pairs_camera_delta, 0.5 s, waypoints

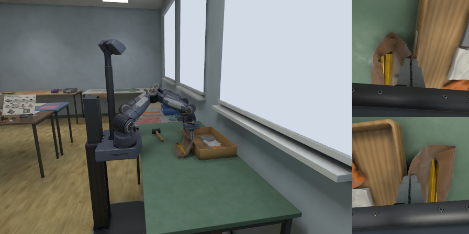R 121 159 1592, 7 96 27, -97 13 -19, 2. L 77 96 1788, 8 96 26, 97 -13 20, 2. Base. Camera 688, 0 -97 -25

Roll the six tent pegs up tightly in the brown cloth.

R: position x=+4 y=-8 z=-2 rotation rx=-0.1 ry=+1.1 rz=+0.4 grip=-2 | L: position x=+7 y=-9 z=-2 rotation rx=+0.0 ry=+0.2 rz=+0.0 grip=-2 | base forward=+0 left=+0 turn_left=+0.0
